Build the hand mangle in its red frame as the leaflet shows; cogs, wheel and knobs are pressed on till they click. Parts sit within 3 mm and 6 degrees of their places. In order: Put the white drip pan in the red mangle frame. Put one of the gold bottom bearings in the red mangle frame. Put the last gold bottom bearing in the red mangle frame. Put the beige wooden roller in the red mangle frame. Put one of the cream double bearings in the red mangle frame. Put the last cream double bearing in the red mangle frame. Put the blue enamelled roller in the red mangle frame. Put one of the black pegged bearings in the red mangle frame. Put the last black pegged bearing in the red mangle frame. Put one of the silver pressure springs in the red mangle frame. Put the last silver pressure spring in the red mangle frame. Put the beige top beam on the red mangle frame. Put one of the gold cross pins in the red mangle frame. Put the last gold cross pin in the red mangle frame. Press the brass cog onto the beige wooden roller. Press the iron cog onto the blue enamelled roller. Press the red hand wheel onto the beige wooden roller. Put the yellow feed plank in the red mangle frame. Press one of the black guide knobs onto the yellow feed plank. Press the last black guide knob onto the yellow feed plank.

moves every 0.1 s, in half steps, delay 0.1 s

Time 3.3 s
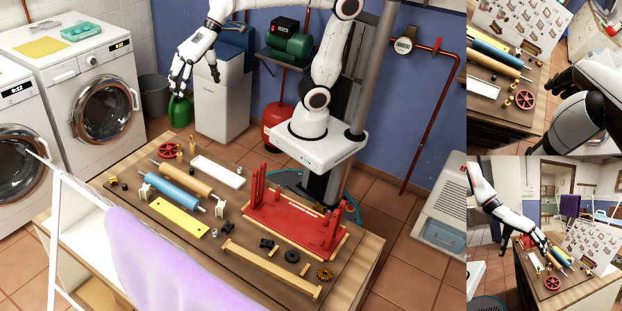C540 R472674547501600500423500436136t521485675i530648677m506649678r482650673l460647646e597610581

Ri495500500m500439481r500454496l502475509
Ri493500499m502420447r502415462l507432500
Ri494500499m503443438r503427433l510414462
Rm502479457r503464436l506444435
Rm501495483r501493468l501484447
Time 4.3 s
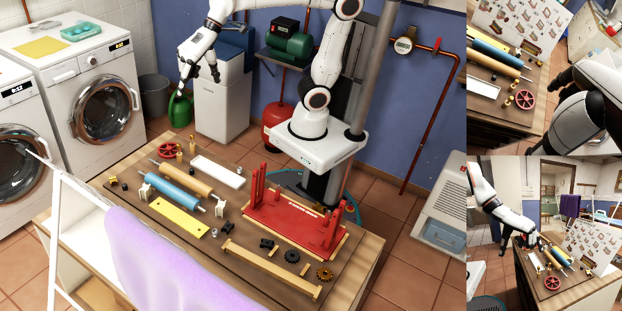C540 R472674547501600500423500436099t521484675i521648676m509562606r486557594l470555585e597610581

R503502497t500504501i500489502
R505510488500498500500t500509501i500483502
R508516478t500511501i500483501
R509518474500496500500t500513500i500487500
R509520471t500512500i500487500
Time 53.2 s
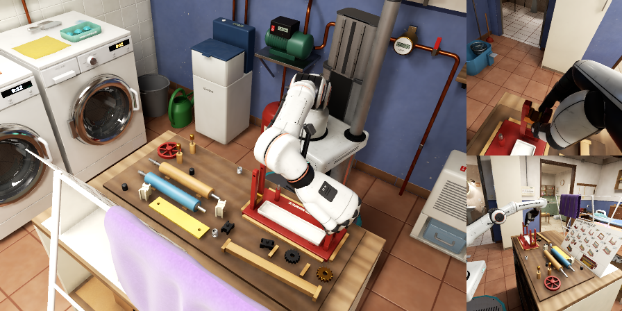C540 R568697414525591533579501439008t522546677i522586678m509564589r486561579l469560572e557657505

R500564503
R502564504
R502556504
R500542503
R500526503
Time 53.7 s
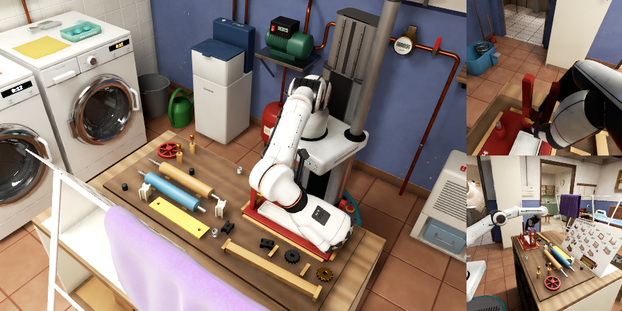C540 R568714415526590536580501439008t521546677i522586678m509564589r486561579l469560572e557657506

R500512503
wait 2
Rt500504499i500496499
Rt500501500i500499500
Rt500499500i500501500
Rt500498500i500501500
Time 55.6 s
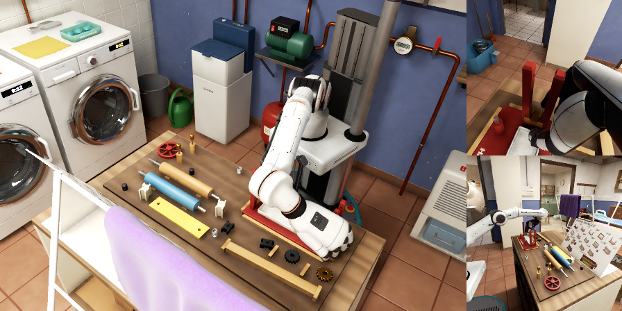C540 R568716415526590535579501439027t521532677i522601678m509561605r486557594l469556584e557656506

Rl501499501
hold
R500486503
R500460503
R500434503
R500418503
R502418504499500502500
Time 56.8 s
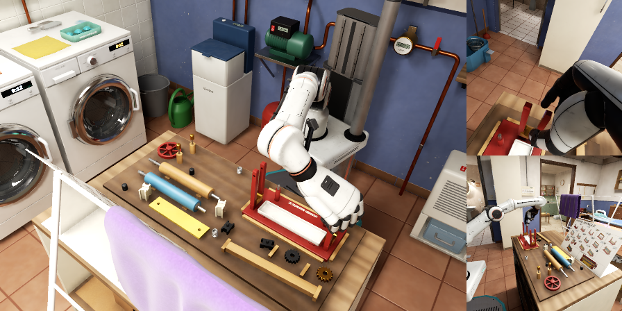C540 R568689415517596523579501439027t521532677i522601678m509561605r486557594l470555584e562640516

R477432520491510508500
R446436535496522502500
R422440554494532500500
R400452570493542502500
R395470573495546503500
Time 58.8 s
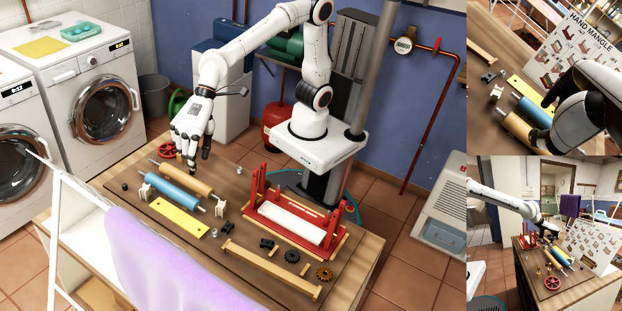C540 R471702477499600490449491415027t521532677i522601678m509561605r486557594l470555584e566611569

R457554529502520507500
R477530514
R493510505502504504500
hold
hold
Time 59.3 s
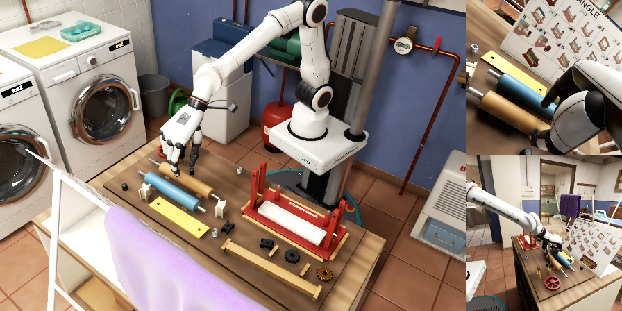C540 R463712482495599492439490422027t521532677i522601678m509561605r486557594l470555584e564612568

hold
hold
R501498498
R503500497
R501500498
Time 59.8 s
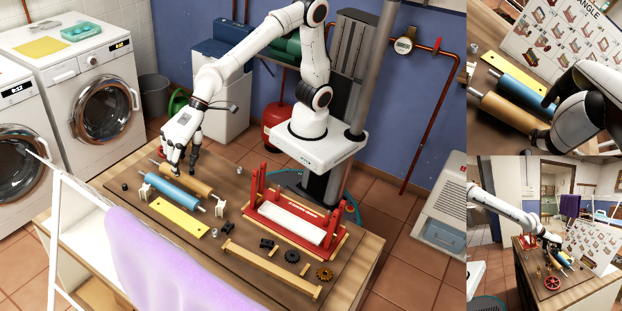C540 R463712482494599492439490421027t521532677i522601678m509561605r486557594l470555584e564612568

hold
hold
hold
R502512501
R503526503500498500500
R503534503
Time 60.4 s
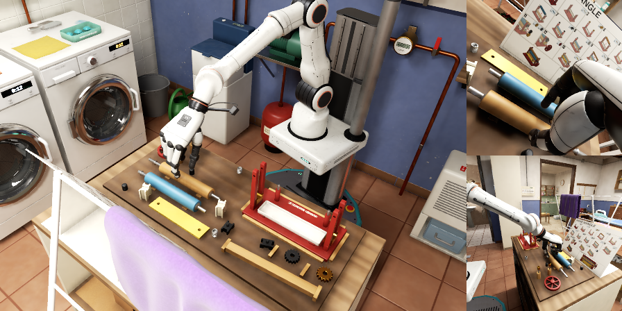C540 R463715482494600492439490421027t521532677i522601678m509561605r486557594l470555584e563612567

R500532503
R502534501
R502532501
R502518501
hold
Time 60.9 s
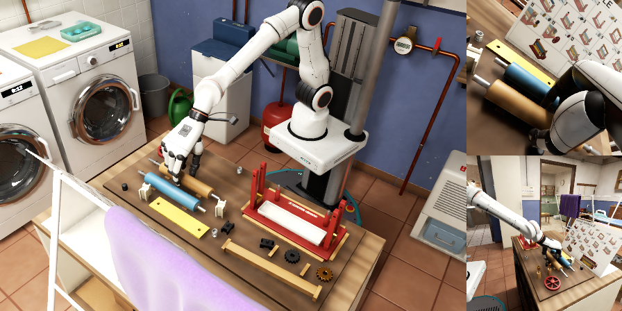C540 R463724482494600492440490421027t521532677i522601678m509561605r486557594l470555584e560613565

hold
hold
Rt500503500i500496500
Rt500506500i500494500
Ri500494500
Rt500505500i500494500
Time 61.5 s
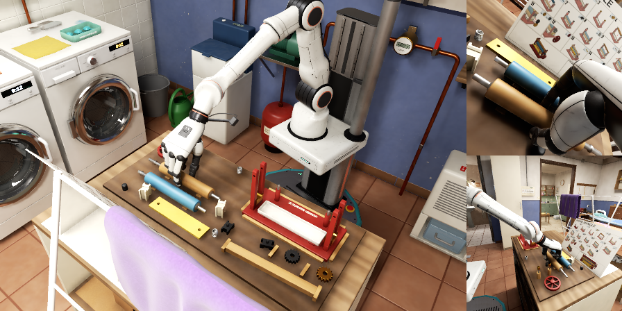C540 R463723482494600492440490421020t521537677i522597679m509561605r486557594l470555584e560613565

Rt500503499i500495499
Rt501510497i501488496m500500497r500501497l500501497
Rt501517495i502481494m500500495r500500496l501500496
Rt501518495r500500496l501501496
Rt501518495i502482495m500500495r500500496l501501496
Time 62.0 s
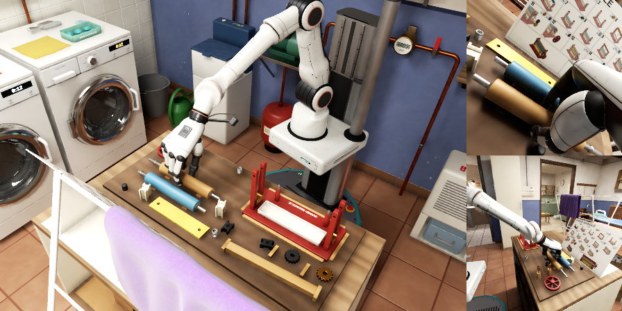C540 R463724482494600492440490421017t521539676i521594678m509562601r486557590l470556581e560613565

Ri503482495m500500496r500500496
Rm500500496r500501496l500501497
Rm500500496r500501496l500501497
Rm500500496r500501496l500501497
Rm500500496r499501496l500501497
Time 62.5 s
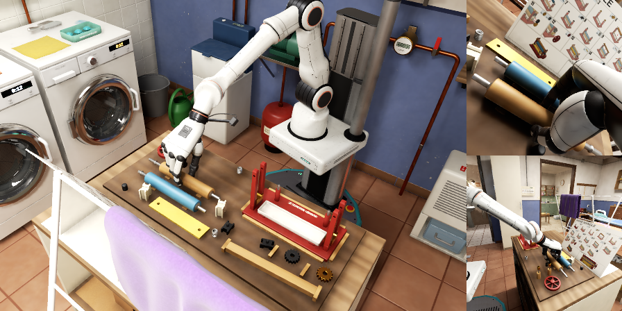C540 R463724482494599492440490421017t522539676i522594678m509562594r486558583l470558575e560613565

Rm500501496l500501497
Rr499502498l500501498
Rm500502498
hold
Rr500502499
R503480503
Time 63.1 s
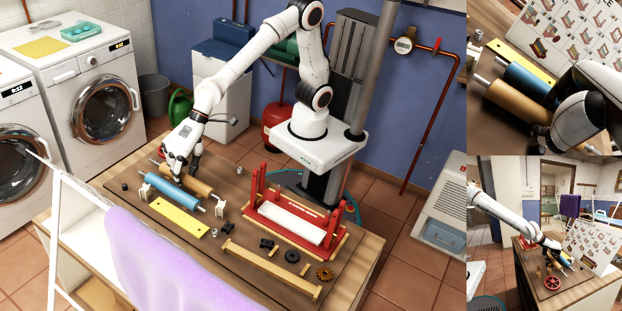C540 R463724482494599492440490421018t522539676i522594678m509564589r486560580l469559572e560613565

R503454503
R503420500
R510392495
R526378488
R541380480
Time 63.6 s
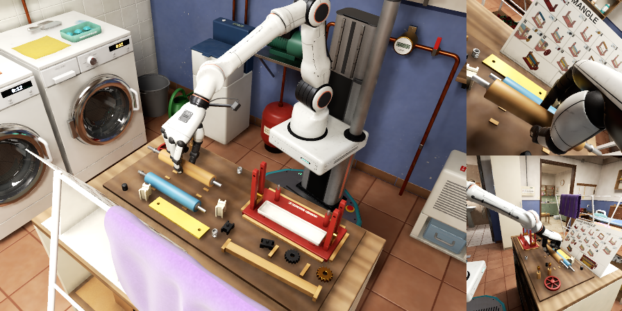C540 R466703480494599492440490421019t521539676i522594678m509564589r486561580l469559572e568611570

R557390470
R574396461
R585410457
R593420451
R600430446
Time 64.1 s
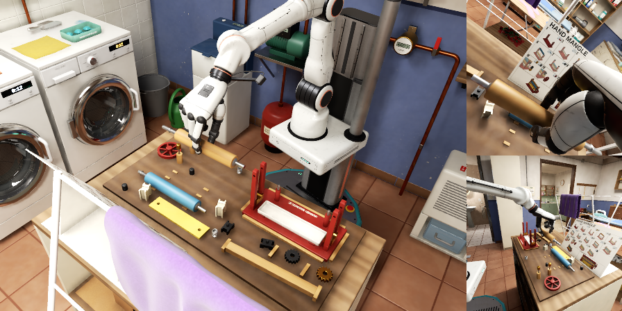C540 R485678470493599492439490421019t521539676i522594678m509564589r486561580l469559572e580609576

R607440444
R609450444
R609460444
R608472443500500497500
R612480441
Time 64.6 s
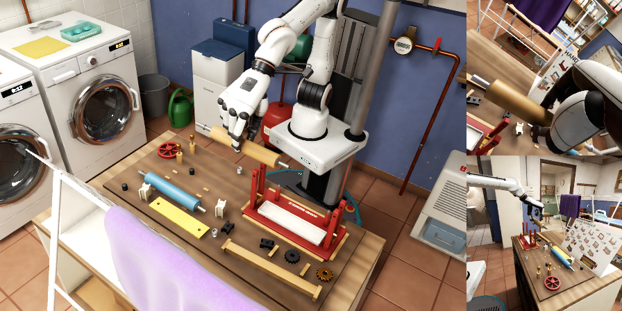C540 R514666454493599492439490421019t521539676i522594678m509564589r486561580l469559572e583609580

R611494442
R609506444
R597522449
R579536460
R552546476
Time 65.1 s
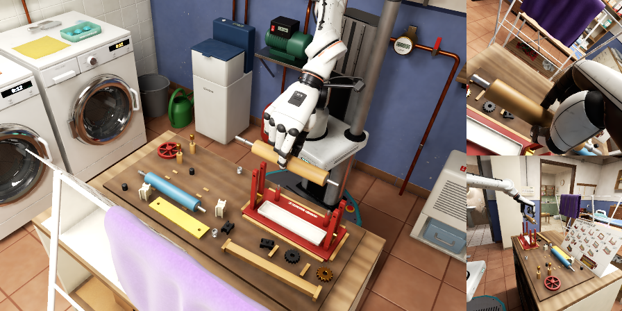C540 R541670439493599493439490421019t521539676i522594678m509564589r486561580l469559572e582609575

R529552488
R511540496t502518495
R503518500
hold
hold
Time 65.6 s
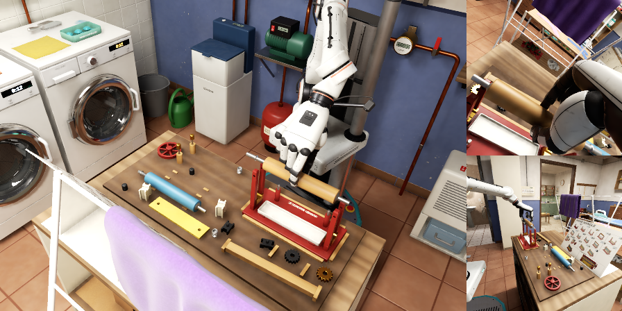C540 R545679437494600492439490421018t521539676i522594678m509564589r486561580l469559572e582609573

hold
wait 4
R499496504
R496496505
hold
hold
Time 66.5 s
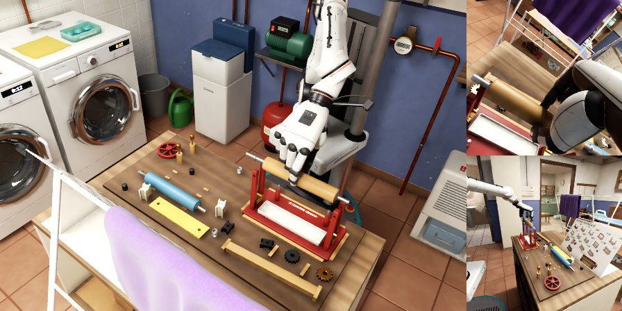C540 R545679437494600492439490421018t521539676i522594678m509564589r486561580l469559572e582609573

hold
R498500499
R497506497
R496524499
R499540502
R502552504
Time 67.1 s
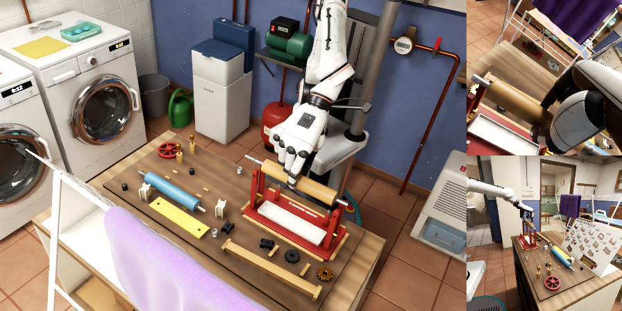C540 R544683436494600492439490421018t521539676i522594678m509564589r486561580l469559572e582609572

R502554504
R500554506
R500554506
R502554504
R502554504
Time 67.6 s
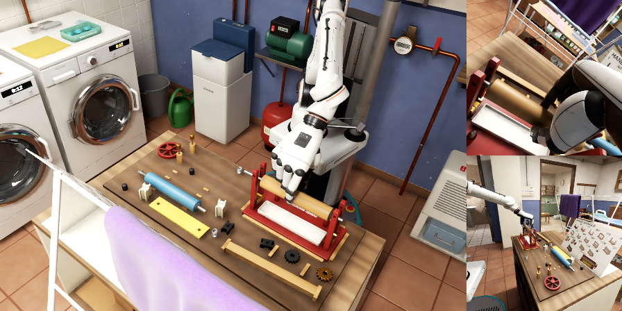C540 R545699437494600492439490421019t521539676i522594678m509564589r486561580l469559572e582610569

R502548504
R500540506
R500530503
R500522503
R500516503
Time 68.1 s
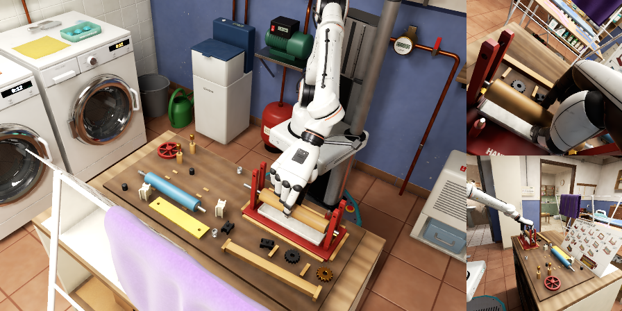C540 R545711437494600492439490421018t522539676i522594678m509564589r486561580l469559572e581610565

R500514503
hold
R500500503
hold
hold
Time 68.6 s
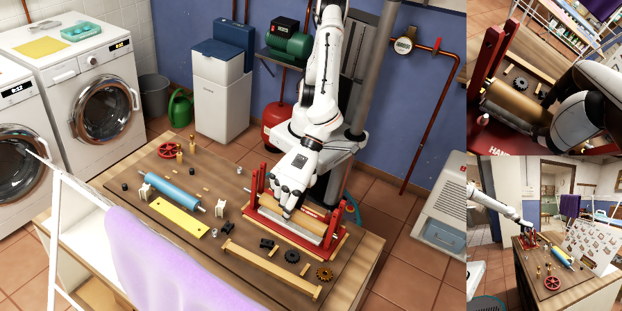C540 R545715437494600492439490421019t521539676i522594678m509564589r486561580l469559572e581610564

R500498503t502514497i501486497
Rt501505499i501495499
Rt500499500i500501500
Rt500499500
Rt500498500i500501500
Rt500498500i500502500
Rt500495500i500505500m500499502r500499502l500499502
Rt500495500i500505500m500499508r500500505
Rm500497510r500497508l501497507
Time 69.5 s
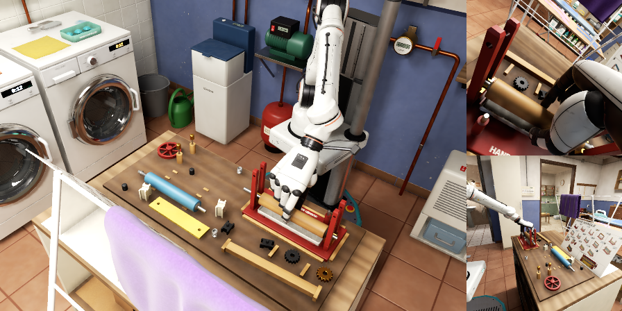C540 R545715437494600492439490421028t521533676i522601678m509563593r486560582l468558574e581610564

Rm500499510r500498505l501499504
Rm500500507r500500503l502497505
Rm500500503r500500503l501498504
Rm500500503
Rr500500503l500500502
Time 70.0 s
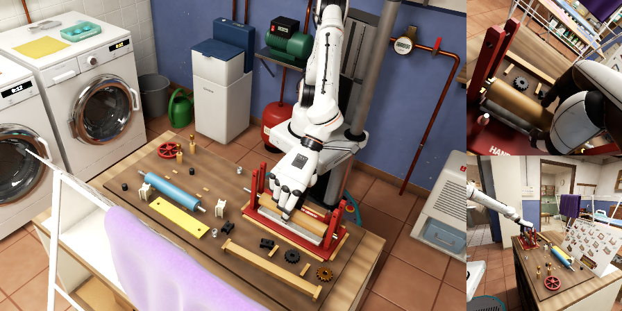C540 R545715437494600492439490421029t521531676i522602678m509561604r486559590l470554582e581610564

R497492503r500500503l500500502
R499470504l501501502
R498444509498504499500r500499502
R484420512497514495500l500501501
R464408517494524489500r500499501
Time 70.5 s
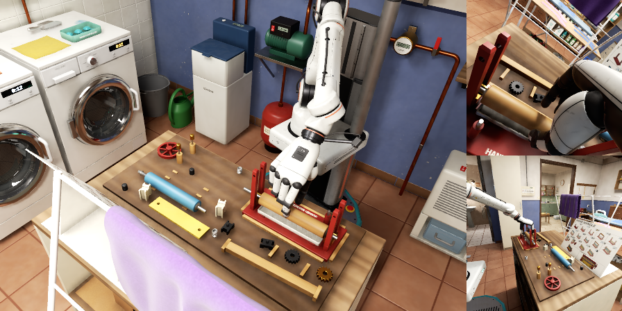C540 R544704438495599491435490424029t521531676i522602678m509561605r486558593l470555584e581610569

R446402522489536485500
R433406529486544483500
R427416532482548481500
R424428532480550483500
R427444532481550486500
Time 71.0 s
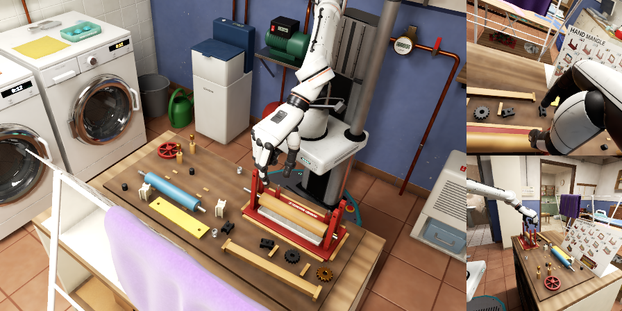C540 R527681444505597476410494456029t521531676i522602678m509561605r486557594l469556585e582609577

R430456532479550487500
R429472533477552490500
R429486533477552493500
R430510532476550497500
R435534529477548499500
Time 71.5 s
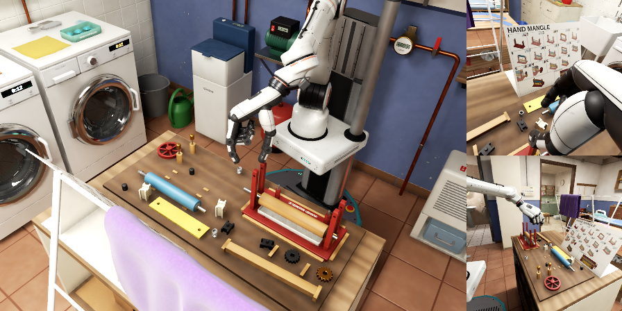C540 R508675452497589454400498503029t521531676i522602678m509561605r486557594l469556585e583609580

R446570525479542500500
R456600520483534501500
R473612513490522502500
R488610508
R497596503499504502500
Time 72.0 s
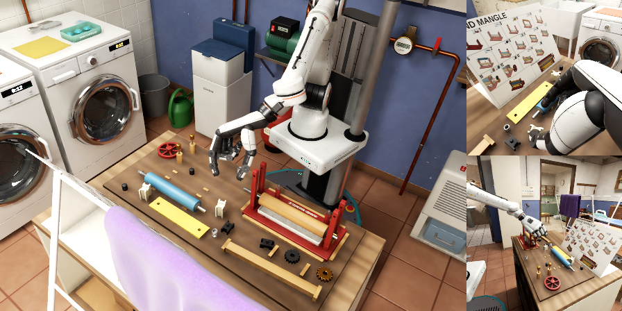C540 R498699455485582445404500527029t521531676i522602678m509561605r486557594l469556585e580609573

R500570503
R502540504
hold
hold
hold
R493510496t500501501i499497500
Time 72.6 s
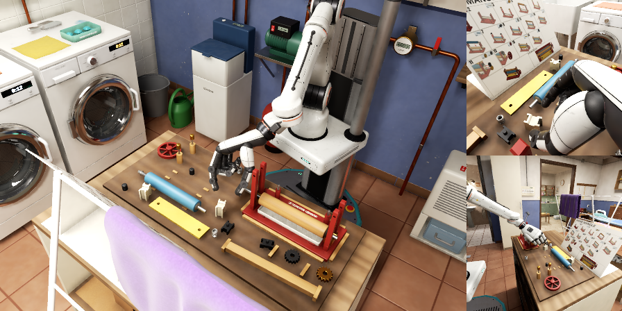C540 R498709456484582445404500528029t521531676i522602678m509561605r486557594l469556585e578610569

R485522493t500504501i499495500
R481530491t500504500i500495500
R484528494t500501500i500499500
R491526495t500506499i500494499m499500499r500500499l501500499
R497522500t500502500i500497500m499500501r500499500l501500500
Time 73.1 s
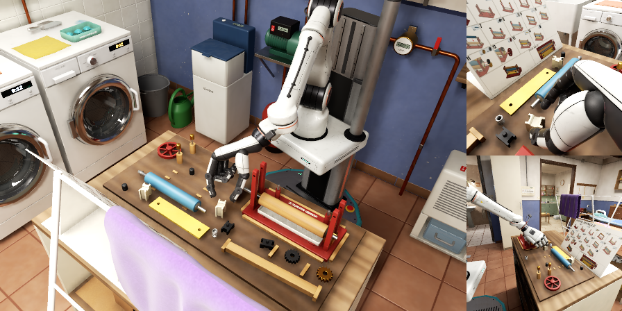C540 R494715453484582445404500528024t521535677i521598678m509561605r486557594l469556585e575611562

R500520503t500504499i500496499m500501500r500500499
R500518503t500509498i501490498m500501497r500501497l500501497
R500512503t500499500i499500500m500500501r500500501l500500501
Rt500497501m500500502r500500501l500500501
Ri499505501
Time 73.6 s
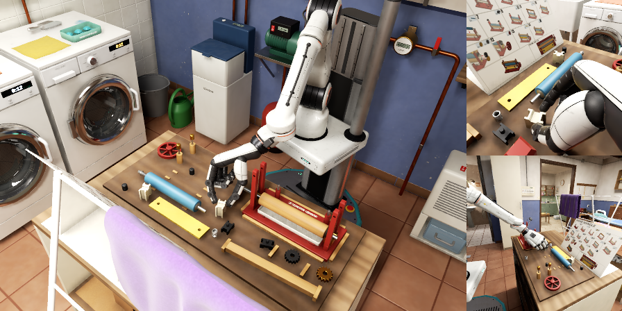C540 R494720453484582445404500528015t521541676i522592677m509561604r486557593l470556584e574612560

hold
Rt500502500i500498500
Rt500508500i501492500
Rt500502500i500499500
Rt500507498i500494498m500500498r500500498l500500499
Rt500503500i500496500m499500500r500500501l501500500
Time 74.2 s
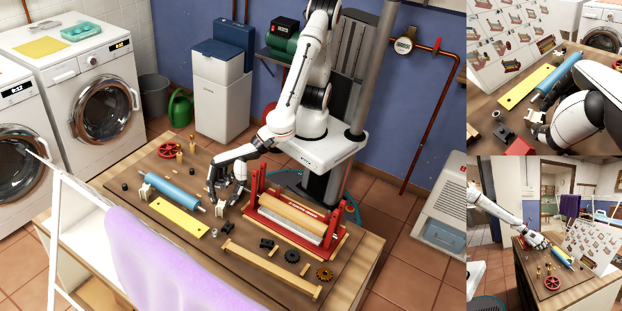C540 R494720453484582445404500528012t521543676i522590678m509562606r486557593l470556584e574612560

Ri500498501r500500501l500500501
Rt500499500i500501500m500500501l500500501
Rt501506498i501495498m500500497r500500497l500500498
Rt501512496i502488496m500499495r500500496l501501496
Rt501514496i502487496m500500495r500500496
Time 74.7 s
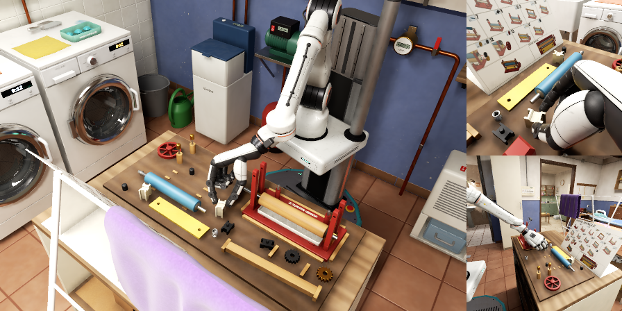C540 R494720453484582445404500528007t522546676i522587677m509562604r486557592l470556583e574612560

Rt501515496i502486496m500500495r500500496l501501496
Rm500500496r500500496
Rm500500496r500500496l500501497
Rm500500496r499501496l500501497
Rm500500496r499501496l500501497
